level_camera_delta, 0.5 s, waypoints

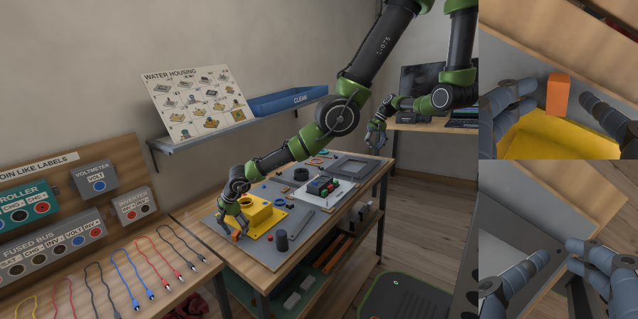R 691 481 1196, 0 100 0, 99 0 -14, 16, tips 0 -17 145, 12 16 147, -12 16 147. L -101 544 696, 5 100 -3, -90 6 44, 43, tips 0 30 145, 12 -30 147, -12 -30 147. Base. Camera 586, -5 35 94, 99 16 0

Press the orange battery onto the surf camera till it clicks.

R500500500500500500501t500500500i500501500m500500500 L501503500500500500481t500492500i500511500m500511500 B500500500
